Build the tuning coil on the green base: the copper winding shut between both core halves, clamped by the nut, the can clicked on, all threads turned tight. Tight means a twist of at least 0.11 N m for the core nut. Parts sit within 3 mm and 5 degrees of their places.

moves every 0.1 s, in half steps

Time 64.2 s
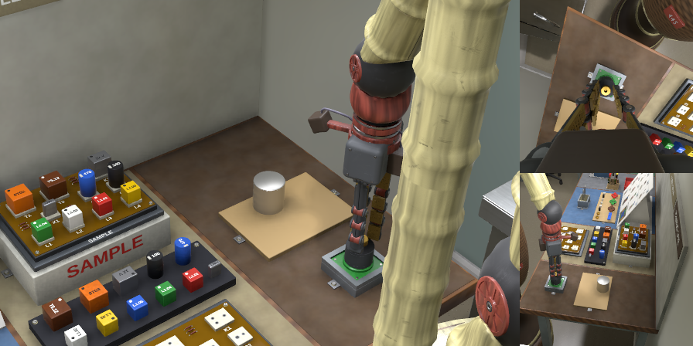C537 R545706485500600500465500406027e560548433

R504498499500382500500
R504498499500382502500
R504496499500382502500
R504496499500382500500
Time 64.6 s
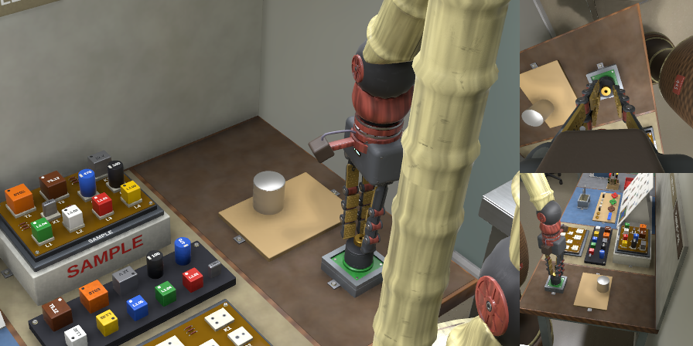C537 R545706486500600500546501411027e560548433

R502496500500382500500
R502498500500382500500
R502498500500382500500
R502498500500382500500
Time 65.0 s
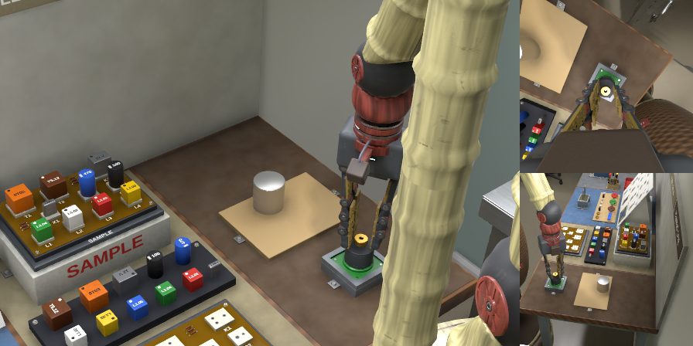C537 R545706486500600500593500464027e560548433

R502496500500382500500
R502496500500382500500
R500496500500382500500
R500498498500382500500
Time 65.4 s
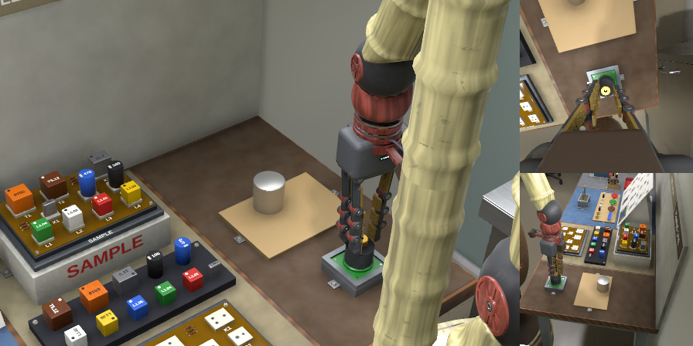C537 R545706486500600500584500554027e560548433

R500498500500382500500
R502496500500382500500
R502496500500382500500
R502496498500382500500
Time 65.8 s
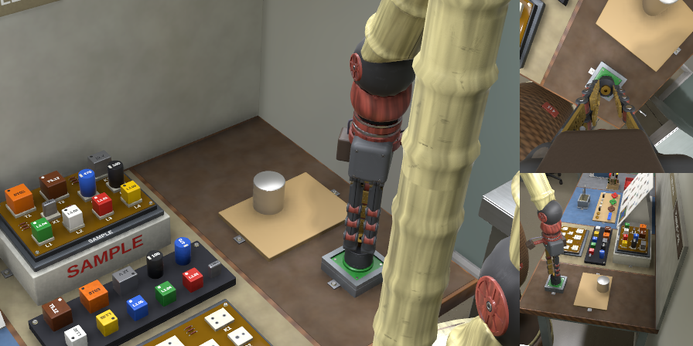C537 R545705486500600500516500599027e560548433

R502498498500382500500
R502498498500382500500
R502498498500382500500
R500496498500382500500
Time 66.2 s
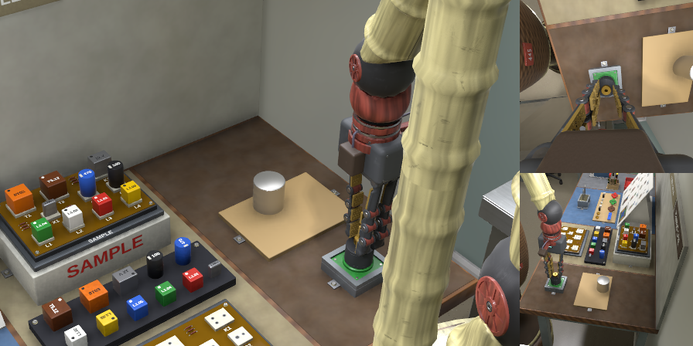C537 R545706486500600500438500578027e560548433

R502496498500382500500
R502496498498382500500
R502498498498382500500
R502498500500406502485
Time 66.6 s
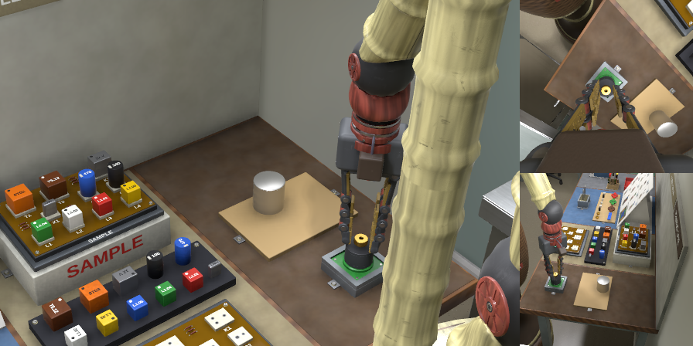C537 R544706486500600500400500507027e560548433

R504498497500448502500
R504496497
hold
hold
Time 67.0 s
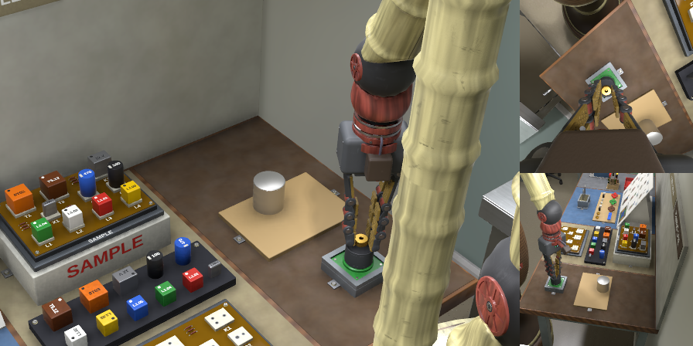C537 R545705486500600500400500494019e560548433

hold
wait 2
R502498500500500500492
hold
hold
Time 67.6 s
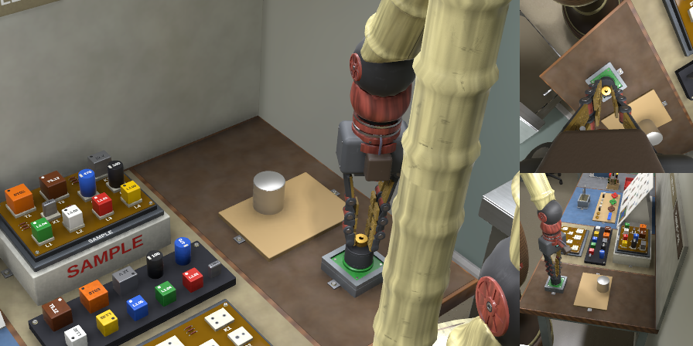C537 R545705486500600500400500494018e560548433

R502498500500546500500
R502498500500592500500
R502498500502616500500
R502498500502618500500
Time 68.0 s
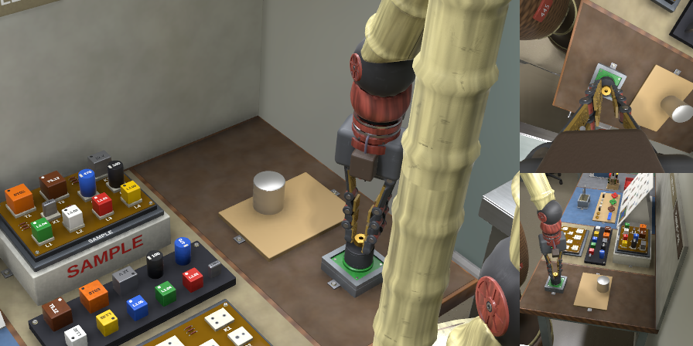C537 R545705486500600500415500553018e560548433

R502498500500618500500
R502498500500618500500
R504498499500618500500
R504498499500620500500
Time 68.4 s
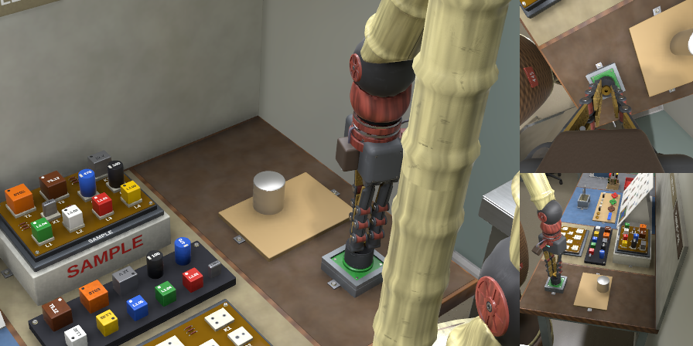C537 R545705486500600500482500598018e560548433

R504498499500620500500
R504498499500618500500
R504498499500618500500
R504498499500618500500
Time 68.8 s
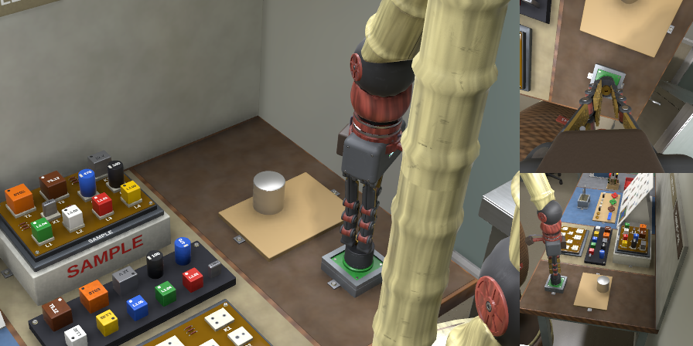C537 R545706486500600500561500579018e560548433

R504498499500618500500
R504498497500618500500
R504498497500618500500
R504498497500618500500
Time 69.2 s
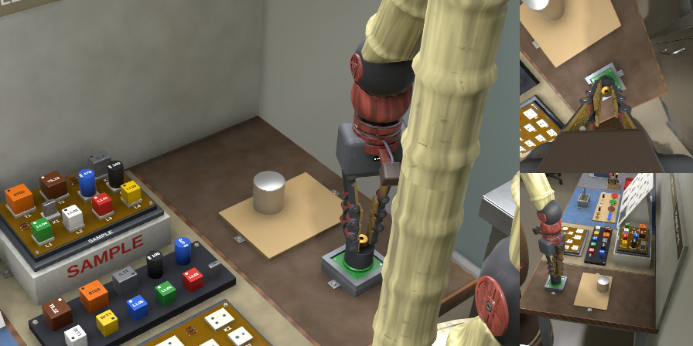C537 R545706486500600500600500508018e560548433

R504498497500618500500
R504498497500618500500
R504498497500618500500
R504498497500620500500
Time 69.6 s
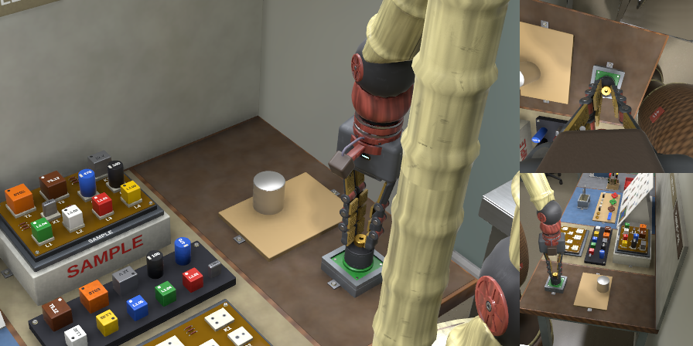C537 R545706486500600500573500431018e560548433

R502498498500620500500
R502498498500618500500
R502498498500618500500
R502498498500618500500
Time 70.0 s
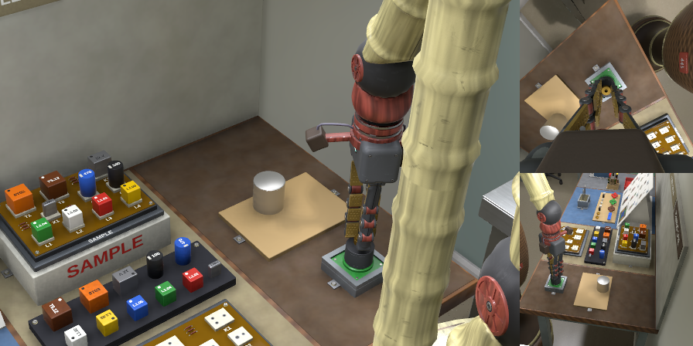C537 R545706486499600500497500400018e560548433

R502498498500618500500
R502498498500618500500
R502498498500618500500
R502498498500610500510
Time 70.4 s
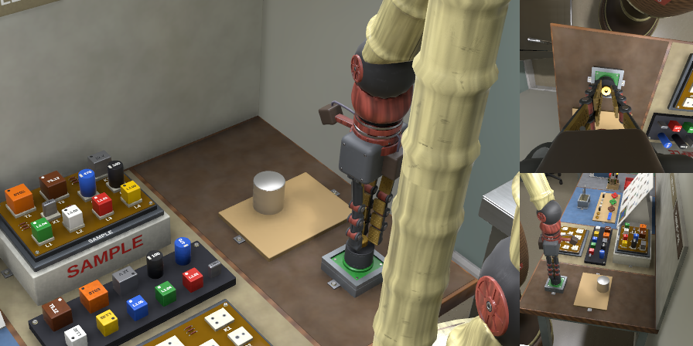C537 R545706485500600500424500435018e560548432

R502498500500572500509
R502498500500530500500
hold
hold
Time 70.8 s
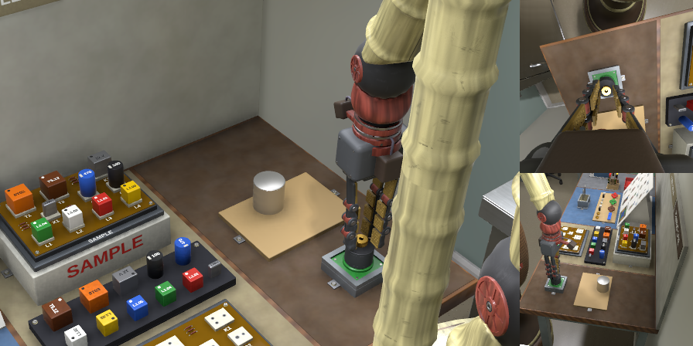C537 R545706486500600500412500453027e560548433

hold
R502498498500492500500
R502498498500456500500
R502496498500418500500
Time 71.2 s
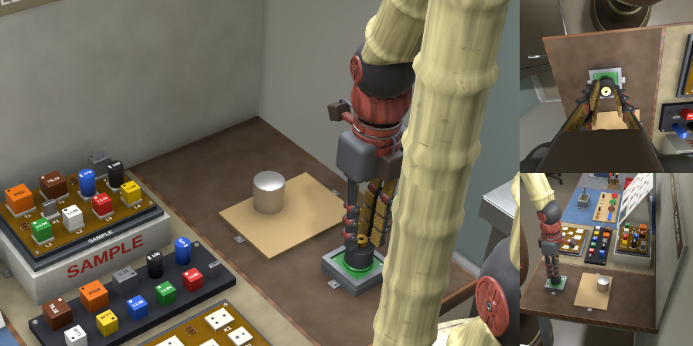C537 R545706485500600500423500437027e560548433

R502496500500396500500
R502496500500390500500
R504498499500388500500
R504498499500390500500
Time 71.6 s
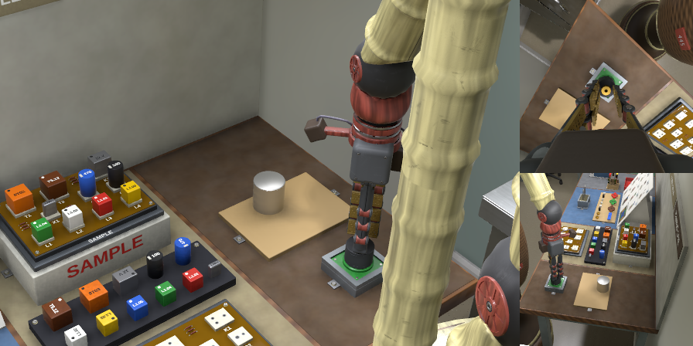C537 R545706486500600500489500401027e560548433

R504496497500390500500
R502496500498390500500
R502496500498390500500
R502498500500390500500
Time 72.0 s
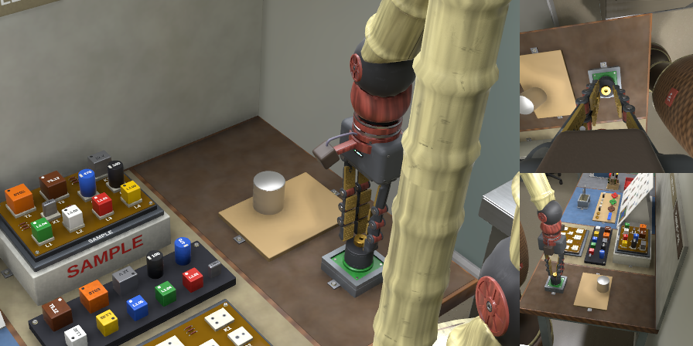C537 R545706486500600500562500421027e560548433

R504498499500390502500
R504496499500390502500
R502496500500390500500
R500498500500390500500
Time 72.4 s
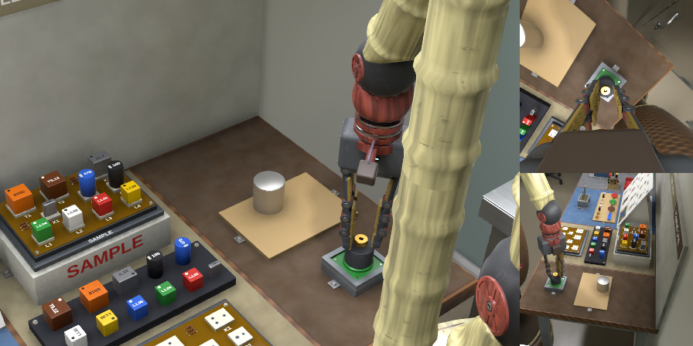C537 R545706486500600500599500488027e560548433

R500498500500390500500
R502496500500390500500
R502496500500388500500
R502498498500396500485
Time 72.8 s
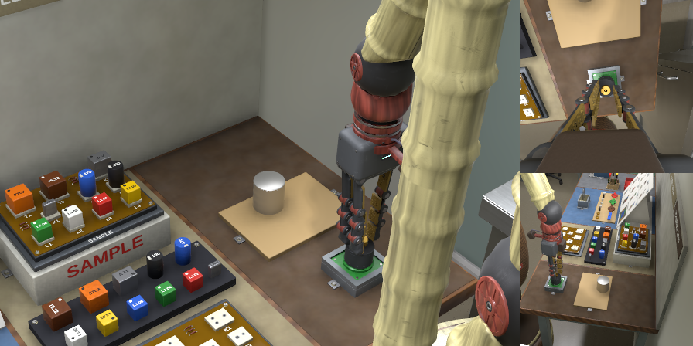C537 R545706486500600500579500561027e560548433

R502498500500432500500
R502498500500472500500
R502496500
hold
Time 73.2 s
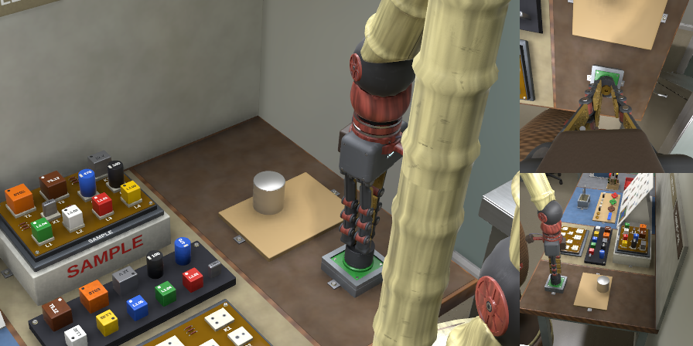C537 R545706486500600500565500576018e560548433

hold
hold
R502496498500500500492
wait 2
R504496499500540500500
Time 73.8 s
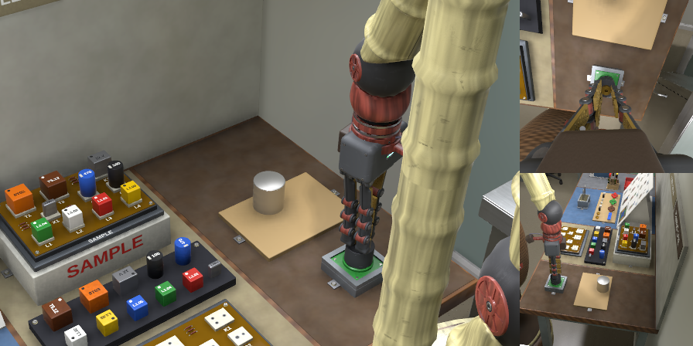C537 R545706486500600500565500576018e560548433

R504496499500580500500
R504496497500600500500
R502498498500602500500
R502498498500602500500
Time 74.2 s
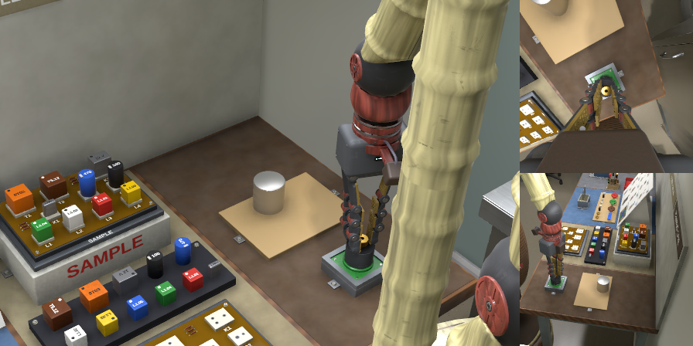C537 R545706486500600500599500515018e560548433

R502496498500602500500
R504496497502602502500
R504496497502602500500
R504496497500602500500
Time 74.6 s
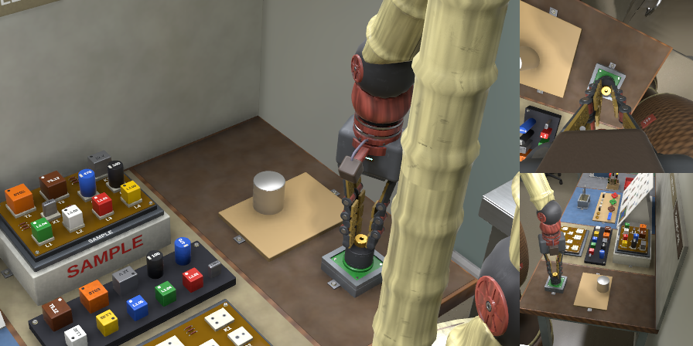C537 R545706486500600500584500446018e560548432

R502498498500602500500
R502498500500602500500
R502498498500602500500
R502496498500596500500
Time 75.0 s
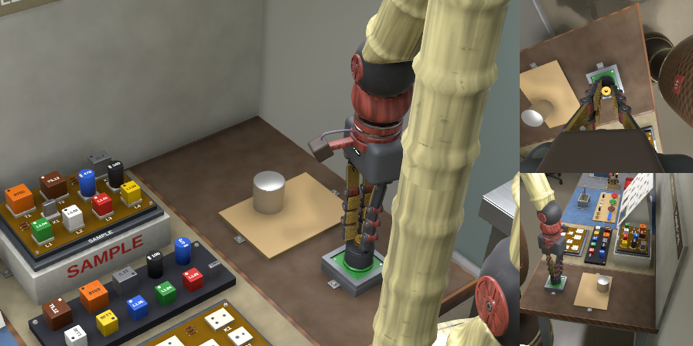C537 R545706486500600500528500404018e560548433

R502496498500588500500
R502496498500574500500
R502496500500562500500
R504496499500548500500
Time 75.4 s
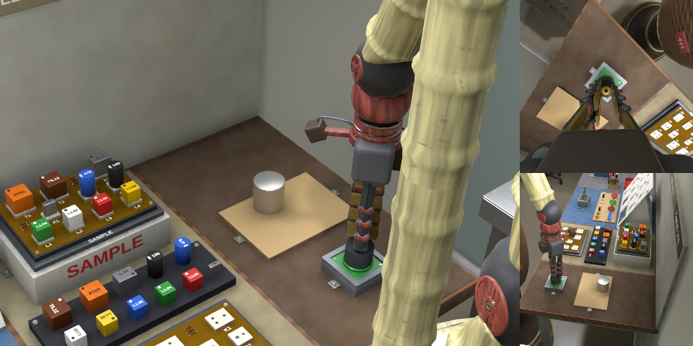C537 R545706486499600500479500402019e560548433

R504498499500534500500
R502498498500518500500
hold
hold
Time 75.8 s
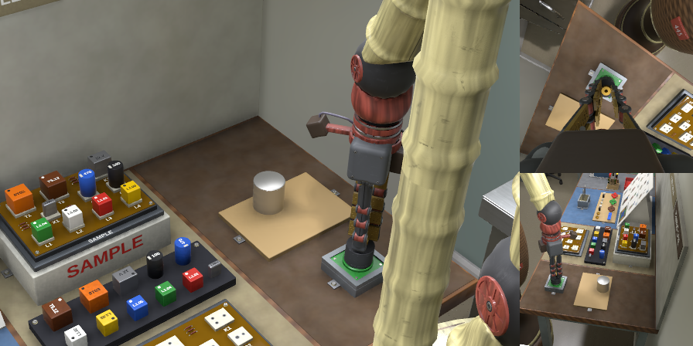C537 R545706485500600500468500405018e560548433

R502496498500522500500
R502496500500540500500
R502496500500544500500
R502496500500536500500
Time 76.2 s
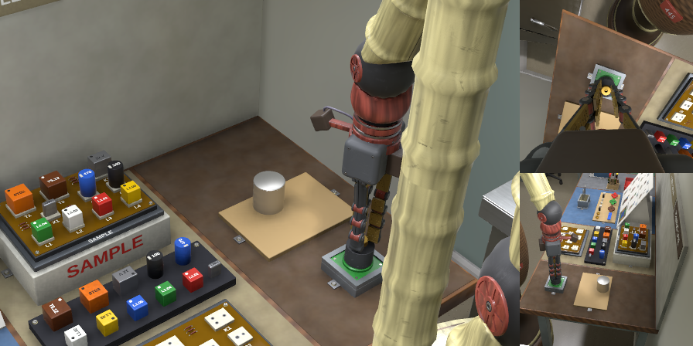C537 R545706486500600500449500414018e560548433

R502496500500522500500
hold
hold
R504496497500502500511
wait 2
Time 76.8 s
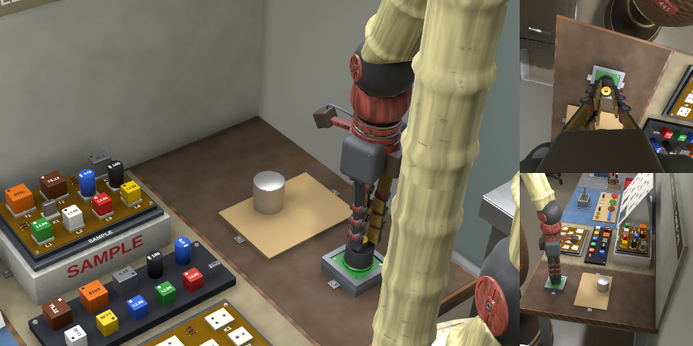C537 R545706486500600500441500419018e560548433

hold
hold
hold
hold
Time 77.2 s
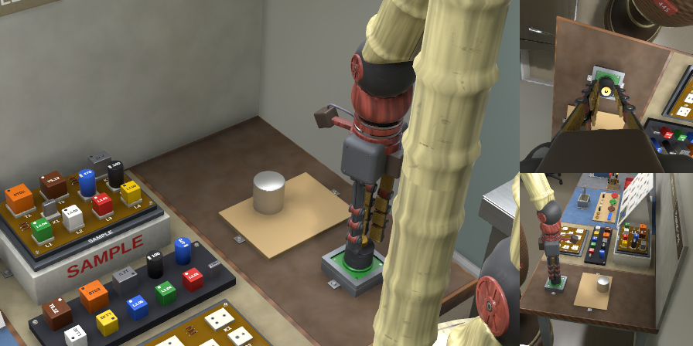C537 R545706485500600500441499419029e560548433

hold
R500494500500498500536
R500480500502494500500
R497460505502486500500
